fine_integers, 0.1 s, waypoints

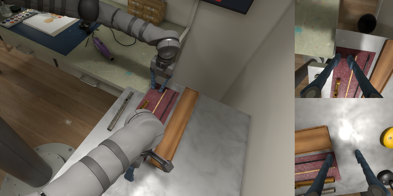R 602 -80 819, -1 -2 -100, -39 -92 2, 79. L 666 298 816, 0 0 -100, 92 -39 0, 23. Camera 583 -281 1445, 5 62 -78, 99 7 12
60187,-8036,81947,30587,-6233,-77,7950,66600,29836,81600,26127,17401,-1,2272

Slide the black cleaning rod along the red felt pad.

61154,-5726,81747,30530,-6094,-53,7985,66609,29747,81194,26129,17369,-16,2272
